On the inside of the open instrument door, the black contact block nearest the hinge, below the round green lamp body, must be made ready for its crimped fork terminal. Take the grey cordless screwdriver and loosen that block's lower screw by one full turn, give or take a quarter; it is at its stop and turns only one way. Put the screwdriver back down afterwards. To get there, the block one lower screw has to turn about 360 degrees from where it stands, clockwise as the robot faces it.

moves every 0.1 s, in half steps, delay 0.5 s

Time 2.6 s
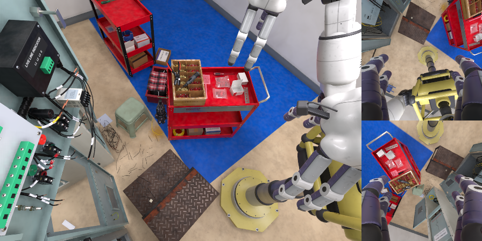C563 R570614392500600500463500407202t529383735i529616735m471616735r471384735e660587444 L584614283500600500537500593202t529617735i529383735m471383735r471617735e631568182

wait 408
R499502502t500501500i500499500m500499500r500501500
R498514510500496500500t500512500i500488500m500488500r500512500
R495526517500492500500
R496520516t500510499i500489499m500489499r500510499
Rt500506499i500490499m500490499r500510499
R501498498t500505500i500489500m500489500r500511500
Rt500506500i500488500m500488500r500512500
Rt500508500i500488500m500488500r500512500
Rt500508500i500488500m500488500r500512500
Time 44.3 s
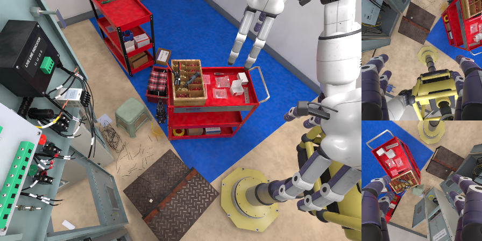C563 R569617394500600500466500406186t529394735i529606735m471606735r471394735e660588446 L584614283500600500537500593202t529617735i529383735m471383735r471617735e631568182

Rt500508500i500488500m500488500r500512500
R500500500t500508500i500488500m500488500r500512500
Rt500509500i500488500m500488500r500512500
Rt500510500i500488500m500488500r500512500
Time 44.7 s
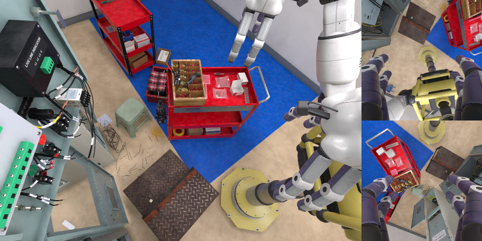C563 R569618394500600500466500406168t529401734i529594735m471594735r471405735e660588447 L584614283500600500537500593202t529617735i529383735m471383735r471617735e631568182

Rt500510500i500488500m500488500r500512500
Rt500510500i500488500m500488500r500512500
Rt500510500i500488500m500488500r500512500
Rt500511500i500488500m500488500r500512500
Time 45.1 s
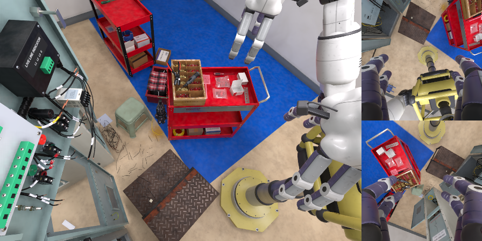C563 R569618394500600500466500406139t529413734i529577734m471577734r471422734e660588447 L584614283500600500537500593202t529617735i529383735m471383735r471617735e631568182

Rt500512500i500488500m500488500r500512500
R499500502t500512500i500488500m500488500r500512500
R501498503497500501500t500512500i500488500m500488500r500512500
R502498505t500512500i500495500m500495500r500510500
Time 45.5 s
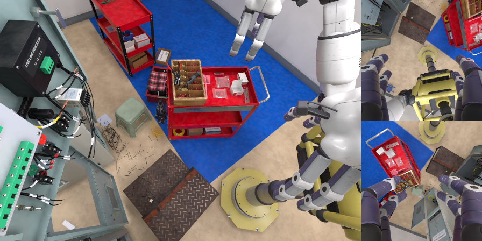C563 R569618395500600500466500406111t529426734i529562734m471562734r471437734e660588447 L584614283500600500537500593202t529617735i529383735m471383735r471617735e631568182

R503498508t500512500i500495500m500495500r500505500
R501498507499500502500t500512500i500496500m500496500r500503500
R503496508497500503500t500501500i500497500m500497500r500503500
R504496512497500503500t500506498i500487497m500487497r500513497e519498508
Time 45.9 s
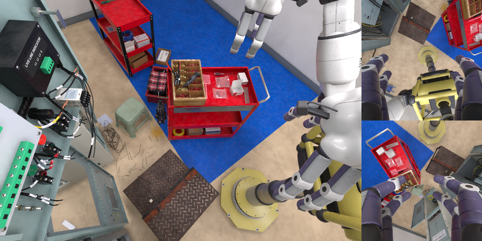C563 R569618395500600500466500406081t529441734i529548735m471548735r471452735e660588447 L584614283500600500537500593202t529617735i529383735m471383735r471617735e631568182

R505496515497500503500t500501500i500499500m500499500r500501500e521496506
R507496516497502503500t500510498i500490497m500490497r500509497e520498510
R506494517497502503500t500502501i500506501m500506501r500494501e523500514
R508494518496500505500e523500514
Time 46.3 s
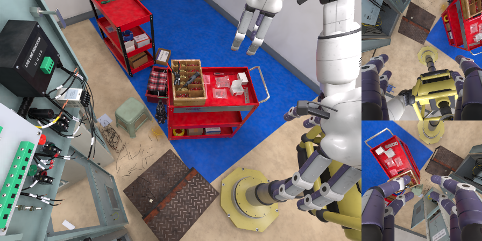C563 R569618396499600498466498406057t529457734i529539734m471539734r471461734e661589448 L584614283500600500537500593202t529617735i529383735m471383735r471617735e631568182

R508494518494500504500i500507502m500507502r500493502e527500513
R509494521494502504500e529500514
R508494523494502504500e530502517
R509494525493500506500e532502517
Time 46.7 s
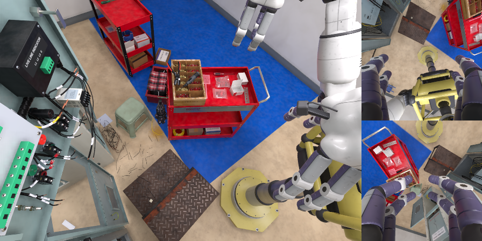C563 R570617399496600496466495406046t529461734i529533733m471533733r471468733e665589450 L584614283500600500537500593202t529617735i529383735m471383735r471617735e631568182

R510494528493500506500e536504519
R511494526493502506500e536506519
R510494528493502508500e537506520
R512494529493502508500e539508520
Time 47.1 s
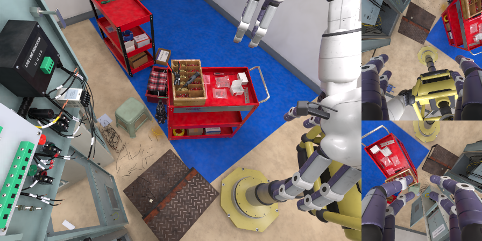C563 R572616403493599492465490407050t529462734i529538734m471538734r471463734e671589453 L584614283500600500537500593202t529617735i529383735m471383735r471617735e631568182

R513494531491500507500e541508521
R513494531491500507500e541510521
R512494533490502509500e543512522
R512496533490502509500e545514523
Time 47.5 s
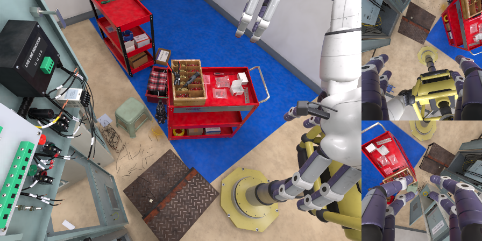C563 R574614408489598486465483408050t529462734i529538734m471538734r471463734e678590457 L584614284500600500537500593202t529617735i529383735m471383735r471617735e631568182

R514496534487500510500e544516524
R514496534487500510500e544518524
R513498536487500510500e544522524
R513498536487500510500e546522525
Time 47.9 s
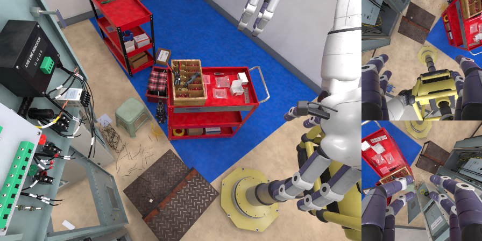C563 R576613415483596479466475409050t529462734i529538734m471538734r471463734e687592462 L584614283500600500537500593202t529617735i529383735m471383735r471617735e631568182

R513498536487502510500e547524523
R512498535487502512500e546528525
R514502534487500512500e546532525
R512502535486500514500e545534527
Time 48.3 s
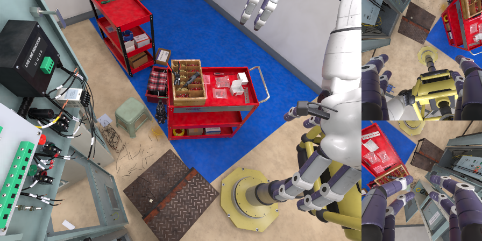C563 R579612422476593471468464412050t529462734i529538734m471538734r471463734e697596467 L584614283500600500537500593202t529617735i529383735m471383735r471617735e631568182

R510502534486500514500e541538526
R511502532484498513500e540540525
R511504532484500513500e540542525
R507504531483500515500e540544525
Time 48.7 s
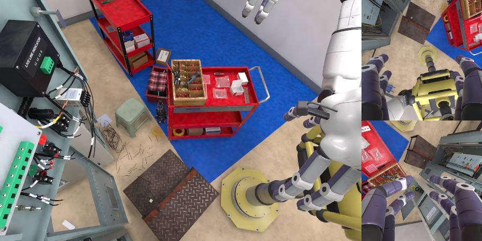C563 R581611429468587461471452417050t529462734i529538734m471538734r471463734e707601473 L584614283500600500537500593202t529617735i529383735m471383735r471617735e631568182

R507506531483498515500e535546525
R506508528483498515500e531548525
R502508527481500514500e531552525
R500510526481500514500e527554524
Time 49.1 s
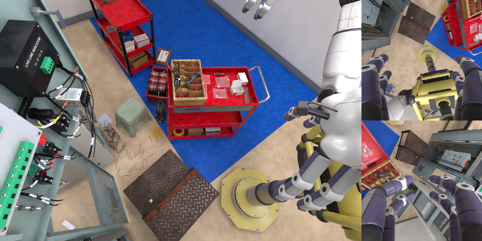C563 R583611436460578451478440423050t529462734i529538734m471538734r471463734e716610479 L584614283500600500537500593202t529617735i529383735m471383735r471617735e631568182

R501514529481498514500e521556524
R503526529483498510500e519558523
R505546536483496506500e514564525
R510574545484494498500e504574528
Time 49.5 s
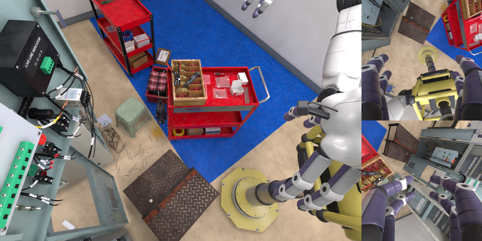C563 R585612442452565441486429432050t529462734i529538734m471538734r471463734e724620485 L584614283500600500537500593202t529617735i529383735m471383735r471617735e631567182

R520608551486490486500e496578526
R527632550488486478500e486576524
R530644543488484476500
R528642531491482475500e480568518
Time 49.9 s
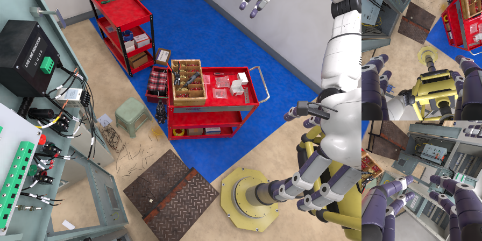C563 R585614447447553433494419441050t529462734i529538734m471538734r471463734e729633490 L584614283500600500537500593202t529617735i529383735m471383735r471617735e631568182

R521628522495482481500e475554514
R511606515501484487500e474550511
R497586512505488493500e470550509
R488572513507492499500e473548508
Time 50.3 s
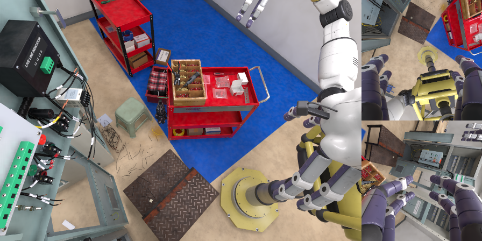C563 R589636458455545423492412453050t529462734i529538734m471538734r471463734e729652496 L584614284500600500537500593202t529617735i529383735m471383735r471617735e631568182

R481566510507494503500e475546507
R477558508507494505500e476536505
R476560505507494505500e474534505
R473558502507496505500e476528505
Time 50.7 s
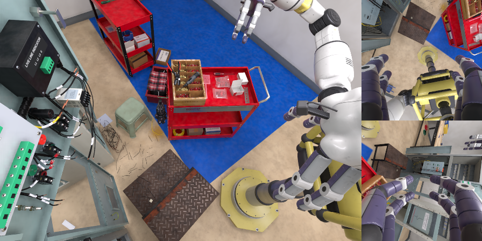C563 R593664463469543415487410459050t529462734i529538734m471538734r471463734e725666500 L584614283500600500537500593202t529617735i529383735m471383735r471617735e631567182

R472556499509496506500
R473552498508494507500
R473554493508494507500e475522503
R471554492509494506500e474514500 Le499500497
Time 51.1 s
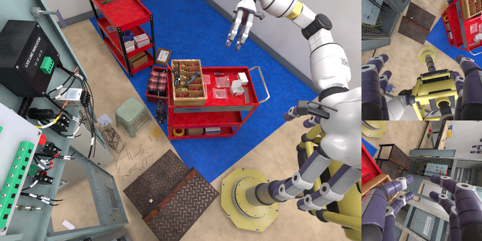C563 R589678465472545415492411455050t529462734i529538734m471538734r471463734e720674501 L584614284500600500537500593202t529617735i529383735m471383735r471617735e631567182

R470552490509492506500e471512503
R465556486510490508500e462514502
R459564483511488509500e461514501
R462560482512490507500e463512500
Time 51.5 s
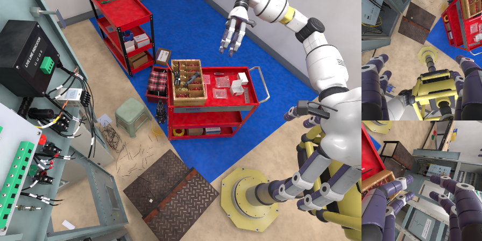C563 R583691465474547416499413451050t529462734i529538734m471538734r471463734e714681502 L584614283500600500537500593202t529617735i529383735m471383735r471617735e631568182

R469546485511492505500e470506501
R474540485513492505500e472502499
R472540484512490507500e470500499
R473538482512490507500e470498499
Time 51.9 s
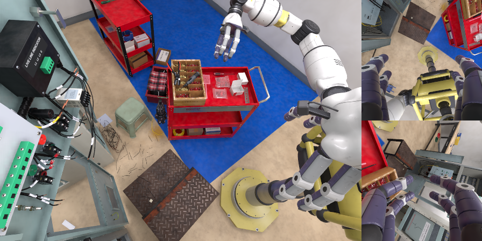C563 R578701463476550417506415447050t529462734i529538734m471538734r471463734e709684502 L584614283500600500537500593202t529617735i529383735m471383735r471617735e631567182

R472538484513490505500e468496498
R474534485513490505500e471494497
R475532488512490507500e473492498
R477530488513490505500e471490497
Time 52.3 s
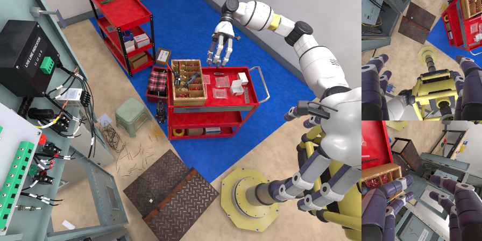C563 R571712460480555419514419443050t529462734i529538734m471538734r471463734e700686502 L584614283500600500537500593202t529617735i529383735m471383735r471617735e631568182

R477530488513490505500e469490496
R476526490515490506500e471488497
R478526491515490506500e474486496
R480522492515490506500e474482496 Le499500497
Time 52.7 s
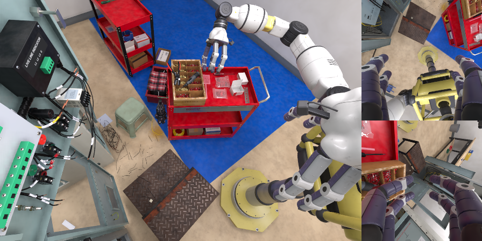C563 R564722456485561422524426437050t529462734i529538734m471538734r471463734e692686501 L584614283500600500537500593202t529617735i529383735m471383735r471617735e631568182

R481520494515488506500e474480494 Le499502497
R482520497515488506500e473482493
R482518501516490504500e477478493
R484516502516490504500e479476494
